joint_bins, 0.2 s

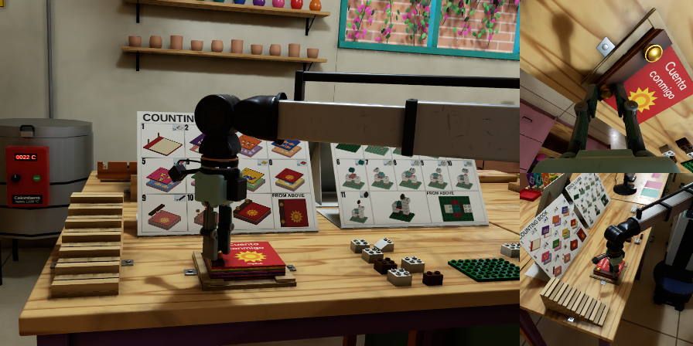R joints 31 89 171 171 0 -90 -168, 740 -407 921, 0 0 -100, -68 -73 0, 27. Torso joints 666. Camera 870 413 1202, -23 -96 -17, -97 23 5

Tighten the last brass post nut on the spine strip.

128 128 128 128 128 128 128 71 128
